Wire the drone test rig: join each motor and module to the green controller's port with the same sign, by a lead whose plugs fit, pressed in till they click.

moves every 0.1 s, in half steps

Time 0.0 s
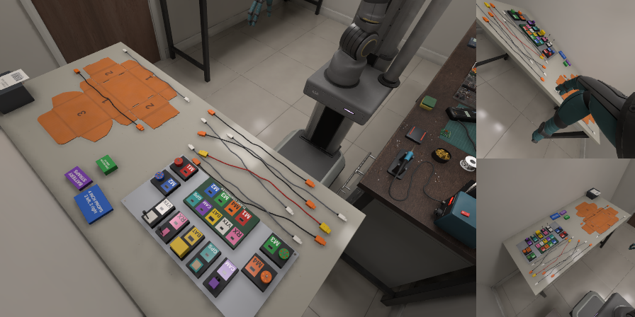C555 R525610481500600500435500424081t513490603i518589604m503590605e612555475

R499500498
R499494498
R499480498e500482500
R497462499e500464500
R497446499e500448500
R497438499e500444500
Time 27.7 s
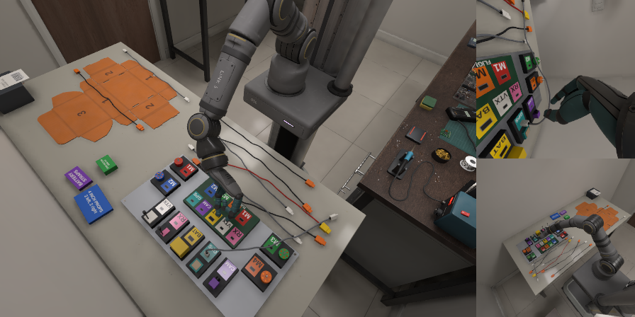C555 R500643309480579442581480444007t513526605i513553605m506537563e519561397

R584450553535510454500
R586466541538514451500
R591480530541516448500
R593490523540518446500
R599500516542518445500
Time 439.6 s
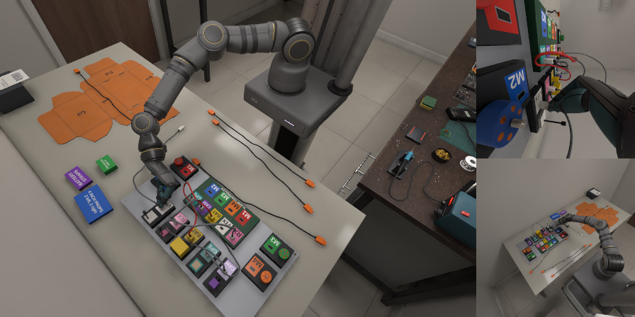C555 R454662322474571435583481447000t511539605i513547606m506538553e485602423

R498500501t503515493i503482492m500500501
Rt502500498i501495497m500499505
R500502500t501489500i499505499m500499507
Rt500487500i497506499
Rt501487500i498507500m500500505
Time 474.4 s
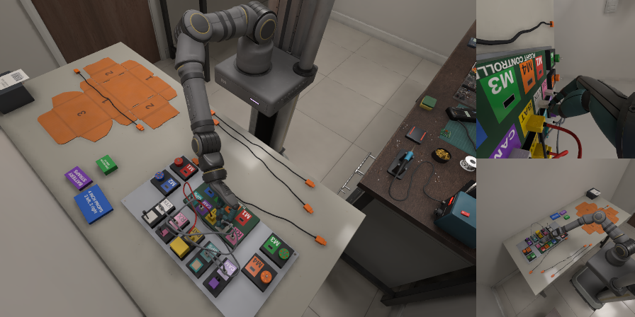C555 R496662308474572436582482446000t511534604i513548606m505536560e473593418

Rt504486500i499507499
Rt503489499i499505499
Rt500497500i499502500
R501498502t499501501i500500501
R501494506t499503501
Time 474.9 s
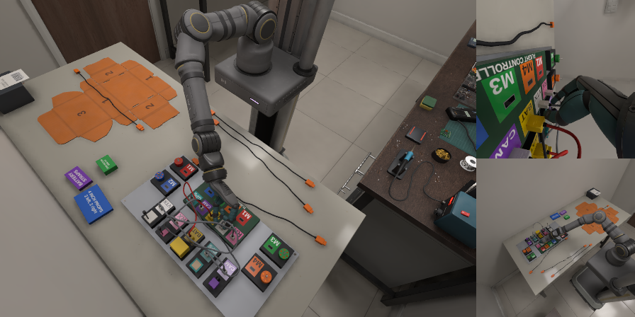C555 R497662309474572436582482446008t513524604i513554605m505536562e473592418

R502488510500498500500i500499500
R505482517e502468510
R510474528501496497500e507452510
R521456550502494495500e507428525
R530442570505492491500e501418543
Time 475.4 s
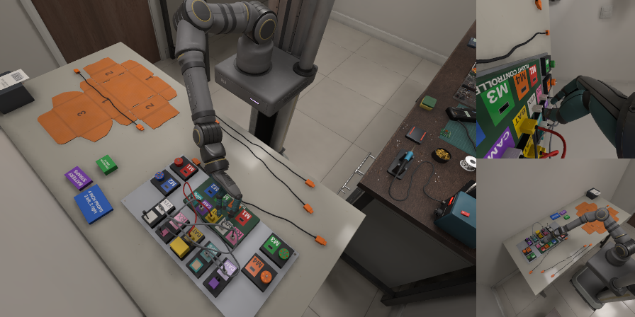C555 R499657314477573436584481448006t513526605i513553605m505536562e473585420

R535438576505496487500
R537444571508502483500
R537456556510512478500
R536464543516520476500
R535470535521528473500
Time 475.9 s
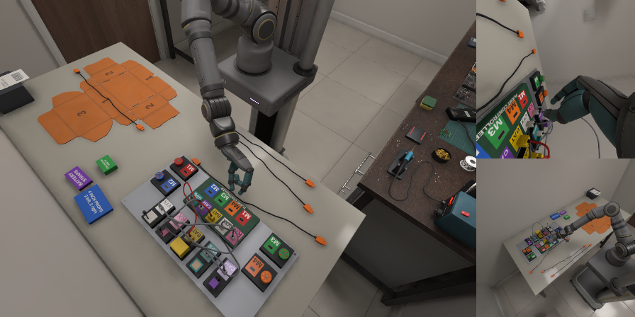C555 R507647327484580443577474442006t513526605i513553605m505536562e476569429

R535474531525536472500
R535476526529542472500
R538478523533546470500
R541482519534548468500
R543486518533550466500
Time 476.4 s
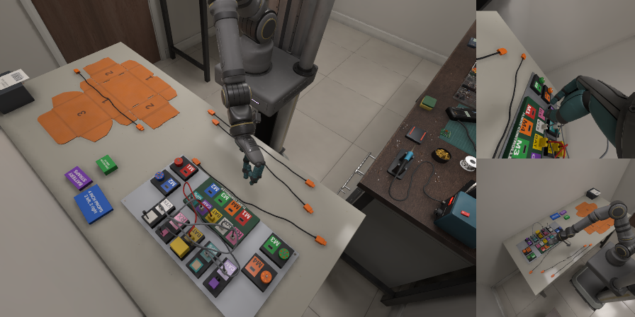C555 R515643333488593466549476416006t513526605i513553605m505536562e492555429

R544490516532552464500
R546492515529554461500t500497500i500503500
R547496512525556461500t500496500i500504500
R546500511519556459500
R548504510515556459500
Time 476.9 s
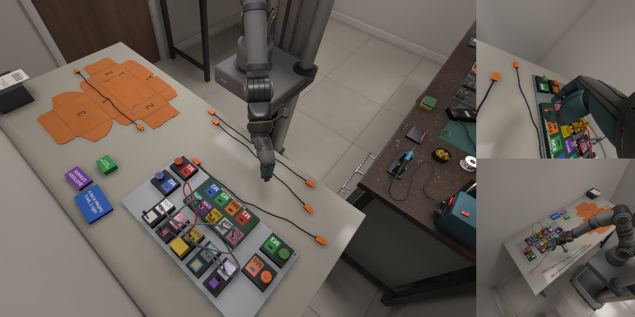C555 R526642337507599486506486401011t513523605i513556605m505536562e509549428

R547508508510558458500
R549512507504558459500
R551516506498558460500
R551520506492558462500
R551524506489560464500
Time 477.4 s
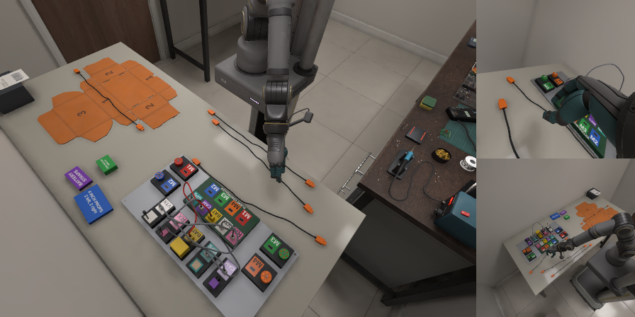C555 R537645337530593479461491408012t513522605i513557605m505536562e524549427

R553530506485560465500
R552534504481562467500
R552544504478560468500
R552552504474560470500
R547562504475554472500
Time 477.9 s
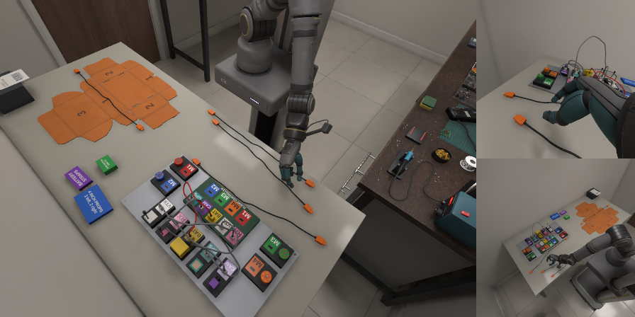C555 R549653337535580451424493435012t513522605i513557605m505536562e538554423

R542566501476546475500
R529562501482530484500
R517552499487518490500
R506534499
R503520501
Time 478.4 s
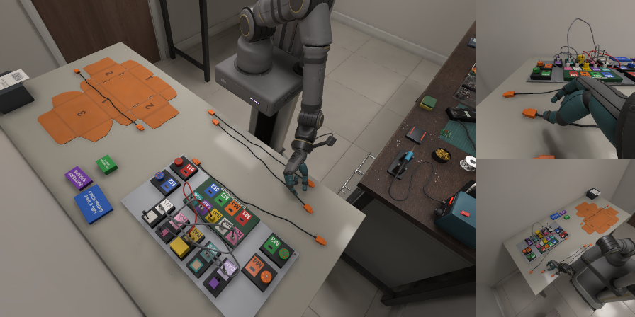C555 R554664336532570436413495451012t513522605i513557605m505536562e546565415

R500508500
hold
hold
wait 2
R502502495
R506504489
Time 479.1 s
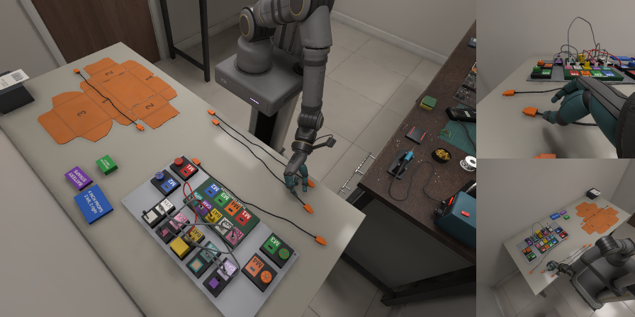C555 R554665336532570436413495451012t513522605i513557605m505536562e546567415

R512508482
R516512476
R519516472500502500500
R519520472e519534488
R518524475
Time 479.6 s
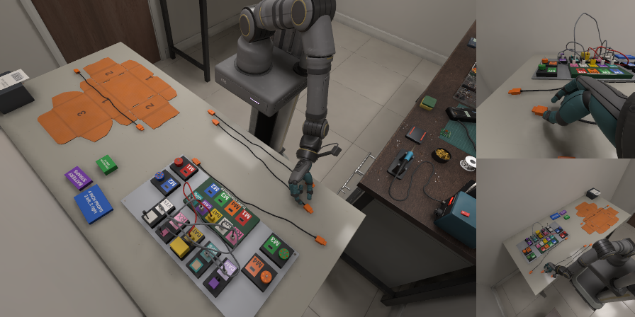C555 R558669331531570436413495451012t513522605i513557605m505536562e548571412

R513526479500502500500
R507522486
R501516493
hold
hold
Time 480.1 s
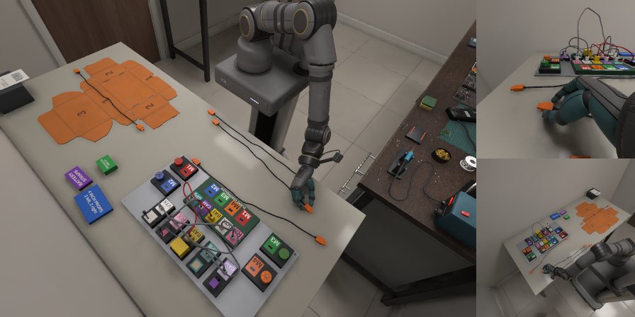C555 R560672328531570436412495452011t515523604i513557605m505536562e550576410

hold
Rt497502500i500498500
Rt497505500i500496500
Ri500496500
Rt497505500i500495500
Rt497503500i500497500
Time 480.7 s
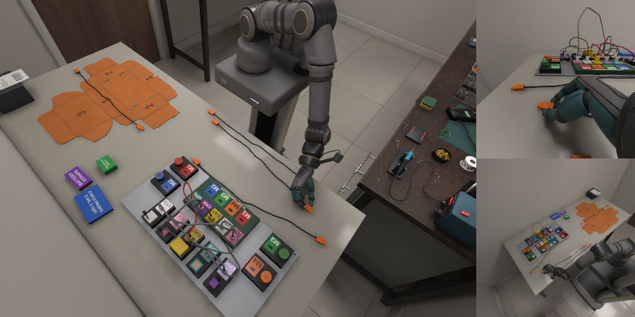C555 R560672328531570436412495452006t515526605i513553606m505536562e550576410

Rt498507498i501493498m500500499
Rt499515495i502486495m500500497
Rt499521492i503481492
Rt499520492m500500497
Rt499521492i503481492m500500497
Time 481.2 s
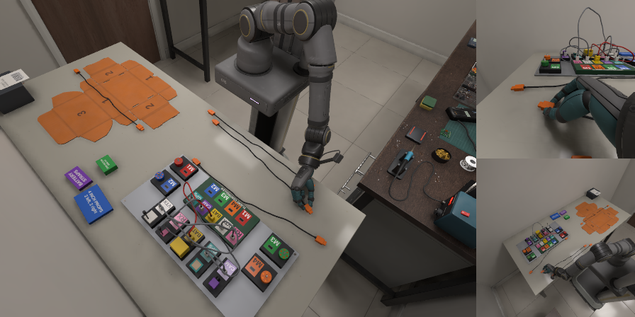C555 R560672328531570436412495452004t516528604i513551605m505536558e550576410

Rt499520492
Rm500500497
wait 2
R494488502503496501500m500500498
R488468503503494503500
R474432505502486506500t499517494i503484494m500501498
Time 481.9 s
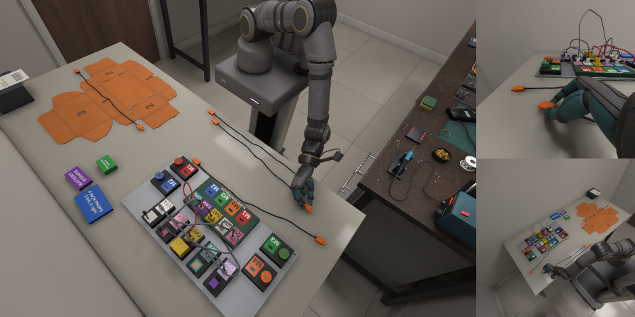C555 R559669329532571437414495450004t515528604i513551605m506537554e549575411

R457400508504478509500t499511497i502489497
R439380511505466517500t499509497i501491497m500501499
R425372513508460523500i501491497
R411376515507456527500
R402384516507456532500t500510497
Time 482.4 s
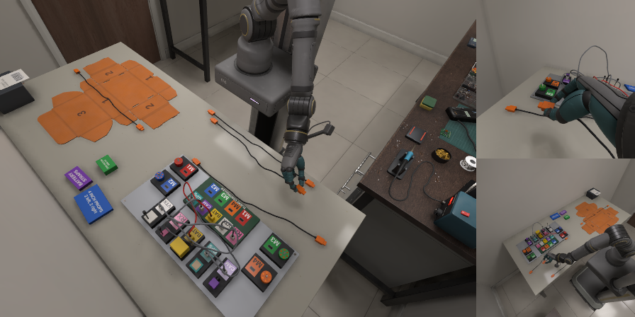C555 R546645331536578449430486430005t514527604i513552605m506538553e537555422

R397398518505458537500
R395410519504460540500
R396422521504462544500
R394430522503464547500
R396440521500466550500
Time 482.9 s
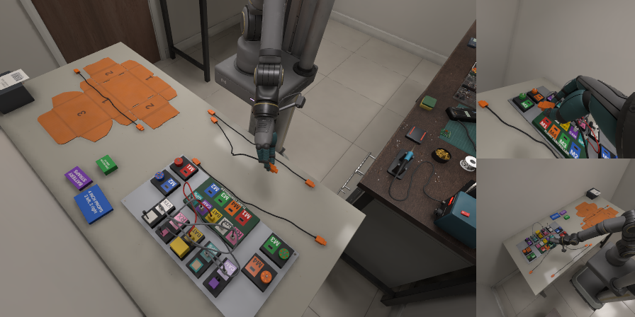C555 R524628336523589460460471413005t514527604i513552605m506538553e523544436

R396448521499470553500t501512496i502489496
R397456523496470556500t501510497i501491497
R397464523494472557500
R397472523495470559500
R395480524495468559500
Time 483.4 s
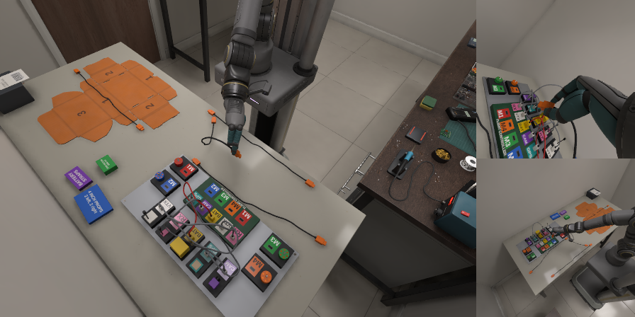C555 R501620340494591459494459409005t515527604i513552605m506538553e517541445

R392490523496466561500t501511497i502490497
R392498523496462561500t500510497i501491497
R394510522499460559500t500511497i501490497
R395520519501456558500t500513496i502488496
R399534518505454557500t500515495i502486495
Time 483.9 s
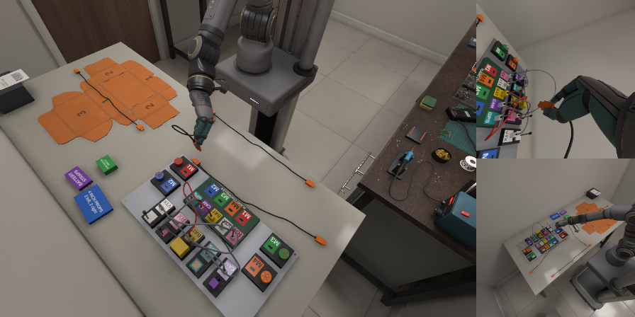C555 R478620344468582452537464414005t515528604i513552605m506538553e512542443

R402548514507452556500t501517494i503484494
R405568508510450552500t501518493i503482493e453538431
R411588501510450548500t501520492i503481492
R423612492509456540500t501518493i503482493
R439628485507466532500t501519492i504480492
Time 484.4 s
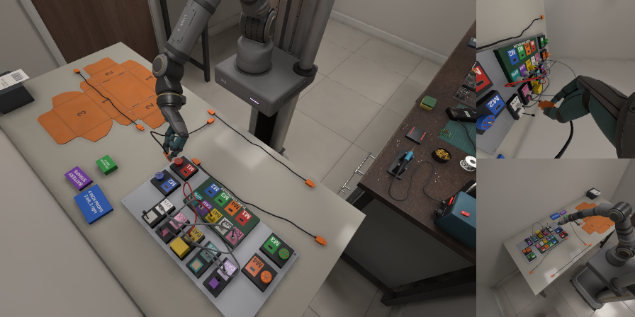C555 R459637345459572444573489433004t516528604i513552605m506538553e502551429

R458630479503480518500
R477620477t500517494i502482493
R491594480t501519493i499479492
R496568486501500502500t503519493
R500540491i504481492
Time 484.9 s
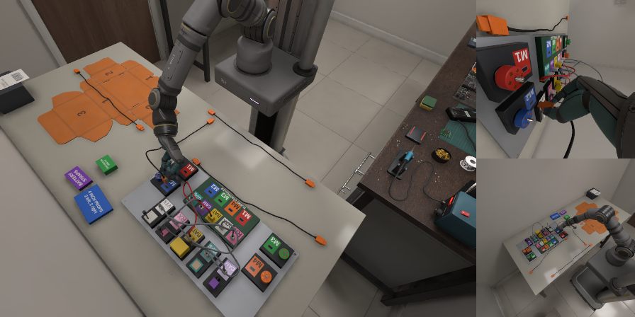C555 R455658340459570442578494438004t516528604i513551605m506538553e492566416

R500520496t501514495i502487495
Rt499509497i500491497
hold
R500500500
hold
hold
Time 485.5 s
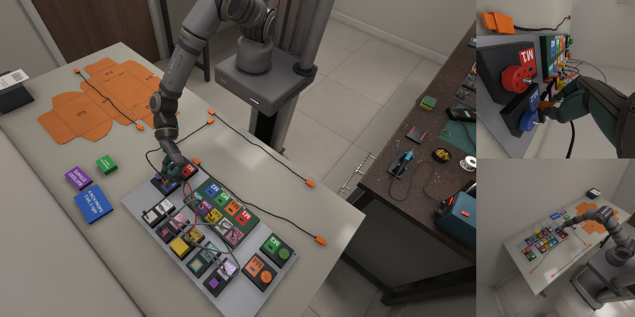C555 R455660340458570442578495437005t516528604i513552605m506538553e492568415

R497502499503492503500
R496504495509486507500
R496506495
R497506497506492504500
R498506501
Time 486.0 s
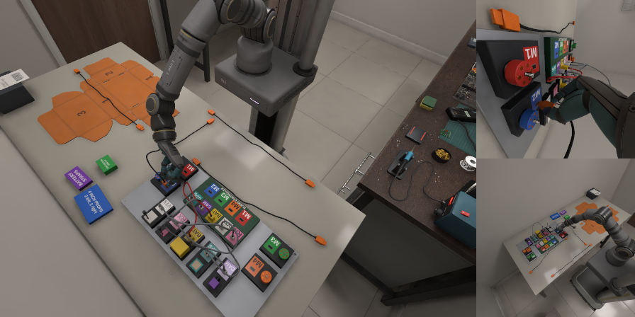C555 R455661339460571443582500442005t516528604i513552605m506538553e492569414

R498506501499500498500
R498506501497502497500
R498508501496504495500
hold
Rt500511497i502488496
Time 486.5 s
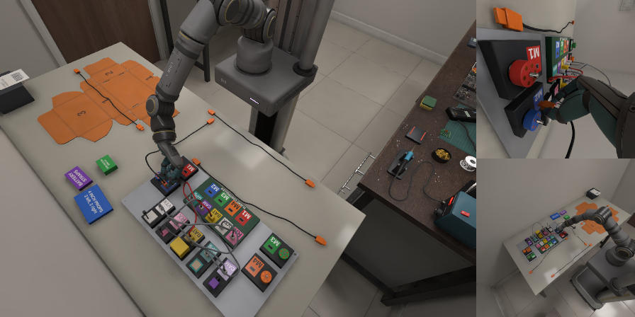C555 R455662339460571442581497442005t515528604i513552605m506538553e491570414

R500504500t500513496i502486495
Rt501515495i503485494
Rt501517494i503483494
Rt501519493i503482493
Rt501520492i503481492
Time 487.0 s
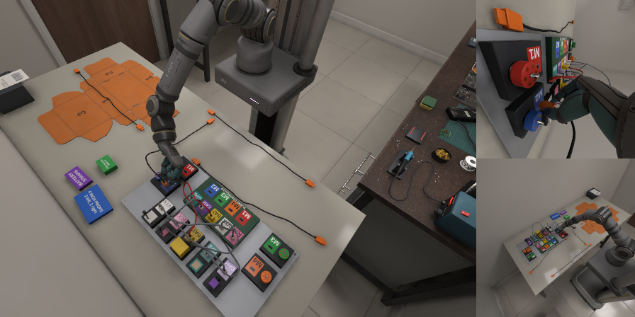C555 R455663339460571442581497441004t515528604i513551605m506538553e491570414

hold
R500506500495504498500t502525489i505476489
R499510503486508497500t502526488i505474487
R498514505482510493500
R496516506483508490500t503526488
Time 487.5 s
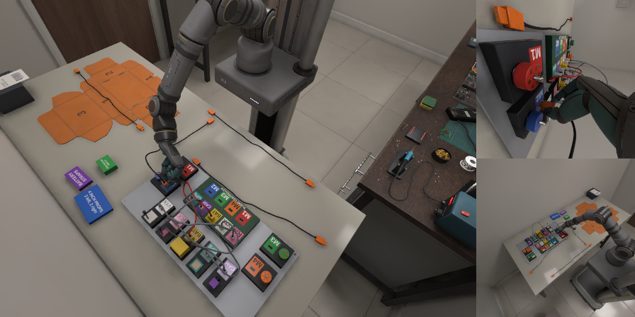C555 R455663340459568439579492439004t514528604i513551605m506538553e489571414

R495514504486506488500
R495512504492504491500
R496510502496502495500
R498510501503500501500
R501510497508500508500
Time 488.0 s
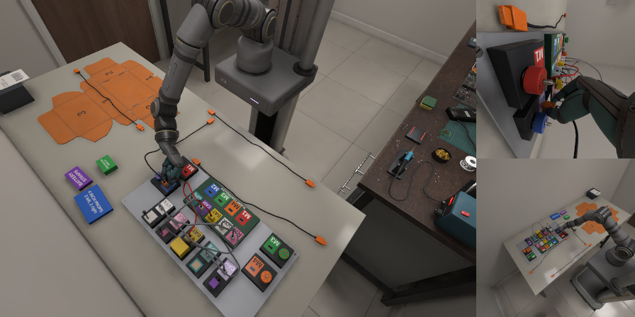C555 R454664340461566436577484438003t513529604i513552605m506538553e487573415

R502510495512500512500
R502510495513500514500
R503508497
R500506500503500503500
R496508502497500493500t505526488
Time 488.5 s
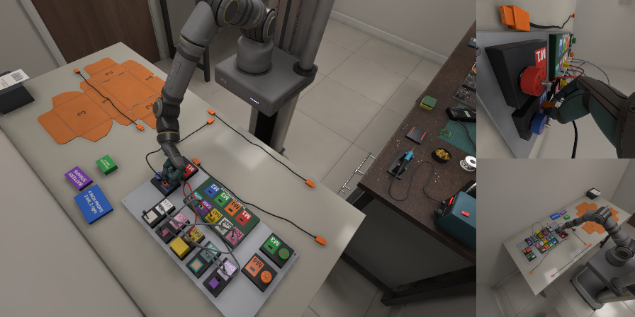C555 R455664340456567440577494437003t514529604i513552605m506538553e490571414

R494508502491500489500
R493508505489500485500
hold
R494508502498500496500
R496508500503500503500i505473487
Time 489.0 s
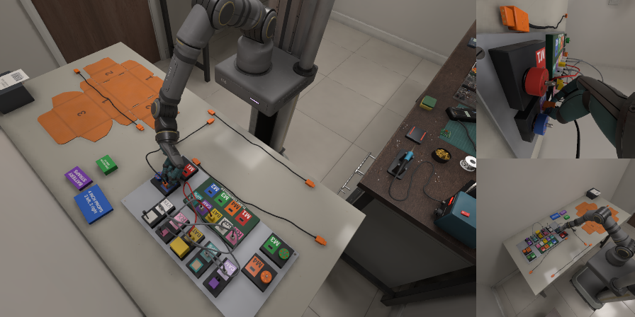C555 R455665340461566436577485438003t513530604i514552605m506538553e487573415

R497508499507500506500t507524489
R499508498507500506500
hold
hold
hold
R497510499503500503500t506526488i506472486
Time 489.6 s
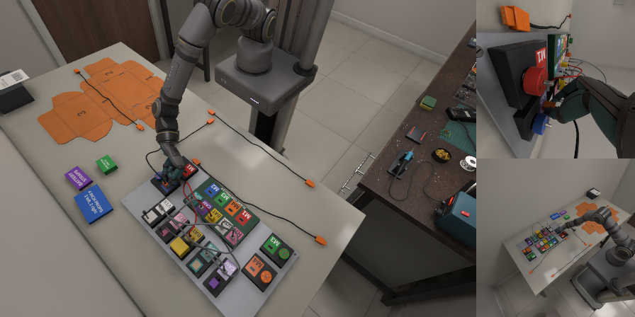C555 R455665340459567438577490437003t514529604i513552605m506538553e488572414

R497512499504500505500t506527487i506471485
R497512499507500506500
R497514499507500506500
R497516499507500506500
R497518499507500506500
